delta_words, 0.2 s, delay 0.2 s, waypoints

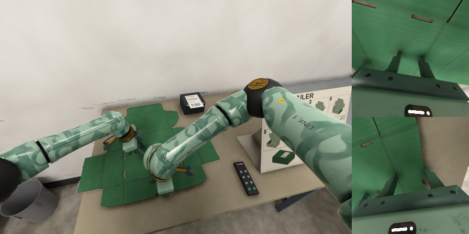R -44 550 230, -3 99 13, 23 13 -96, 71. L -145 551 373, 33 94 8, -23 -1 97, 44. Base. Camera 568, 0 68 73, 100 0 0

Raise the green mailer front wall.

R left 5 up 37 away 7 tipaway 17 tipleft 4 close 1 L down 10 near 3 tipaway 0 open 1 B500500500
